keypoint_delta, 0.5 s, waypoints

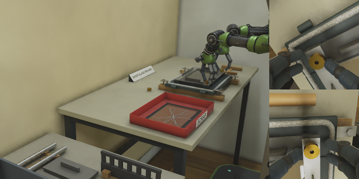R 559 478 1861, 13 99 -7, 88 -15 -44, 34, tips 0 -27 145, 12 25 147, -12 25 146. L 408 478 1605, 6 99 -14, -41 15 90, 32, tips 0 24 145, 12 -25 147, -12 -24 146. Base. Camera 578, 1 32 95, 100 -2 0

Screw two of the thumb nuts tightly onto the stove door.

R512504493480494508456511528t500506500i500491500m500491500 L506504487486496525485511540t500500501i500506500m500509501 B500500500
